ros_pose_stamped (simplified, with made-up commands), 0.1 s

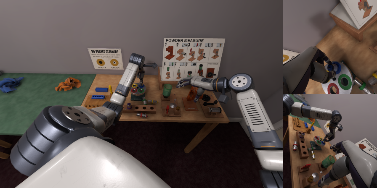R 577 149 1056, 0 34 -94, -1 94 34, 96, tips 15 -12 123, 21 106 124, 4 106 125, -13 107 122, -28 104 102. L 580 477 941, -17 -10 -98, -83 -52 20, 9, tips 15 -30 124, 15 -65 125, 6 -44 65, -10 -41 58, -21 -40 53. Base. Head 42 47. Camera 109 54 1485, 51 46 -73, 67 -74 0
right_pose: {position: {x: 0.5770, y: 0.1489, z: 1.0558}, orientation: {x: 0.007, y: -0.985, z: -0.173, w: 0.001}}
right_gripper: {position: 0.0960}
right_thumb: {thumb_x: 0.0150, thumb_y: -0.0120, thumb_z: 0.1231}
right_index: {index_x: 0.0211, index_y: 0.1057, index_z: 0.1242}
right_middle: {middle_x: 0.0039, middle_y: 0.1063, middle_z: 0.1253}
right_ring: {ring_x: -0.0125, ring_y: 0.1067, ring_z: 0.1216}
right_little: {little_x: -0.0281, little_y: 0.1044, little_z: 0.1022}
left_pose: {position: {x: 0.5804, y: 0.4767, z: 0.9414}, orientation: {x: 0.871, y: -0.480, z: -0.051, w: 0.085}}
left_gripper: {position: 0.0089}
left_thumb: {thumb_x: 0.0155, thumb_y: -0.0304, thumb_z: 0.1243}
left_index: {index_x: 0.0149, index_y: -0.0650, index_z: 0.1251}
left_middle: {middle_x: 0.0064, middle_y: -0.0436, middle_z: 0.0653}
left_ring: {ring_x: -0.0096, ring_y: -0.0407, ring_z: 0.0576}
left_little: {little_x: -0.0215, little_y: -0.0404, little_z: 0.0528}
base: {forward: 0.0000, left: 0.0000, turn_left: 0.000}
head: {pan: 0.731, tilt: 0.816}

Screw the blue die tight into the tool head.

right_pose: {position: {x: 0.5772, y: 0.1485, z: 1.0557}, orientation: {x: 0.007, y: -0.985, z: -0.173, w: 0.001}}
left_pose: {position: {x: 0.5811, y: 0.4762, z: 0.9416}, orientation: {x: 0.753, y: -0.651, z: -0.064, w: 0.076}}
left_gripper: {position: 0.0000}
left_thumb: {thumb_x: 0.0186, thumb_y: -0.0634, thumb_z: 0.1095}
left_index: {index_x: 0.0212, index_y: -0.0318, index_z: 0.1095}
left_middle: {middle_x: 0.0063, middle_y: -0.0441, middle_z: 0.0633}
left_ring: {ring_x: -0.0096, ring_y: -0.0409, ring_z: 0.0571}
left_little: {little_x: -0.0212, little_y: -0.0407, little_z: 0.0522}
base: {forward: -0.0001, left: 0.0001, turn_left: 0.000}
head: {pan: 0.729, tilt: 0.816}
